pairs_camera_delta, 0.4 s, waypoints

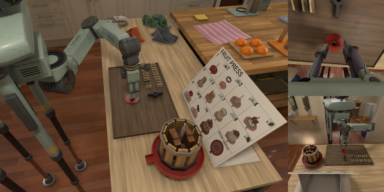R -54 -22 912, 1 71 71, 28 68 -68, 44. Base. Camera 702, 0 -70 -71

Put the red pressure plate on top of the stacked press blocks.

position x=-6 y=-1 z=+7 rotation rx=+0.4 ry=-0.2 rz=+0.5 | base forward=+0 left=+0 turn_left=+0.0
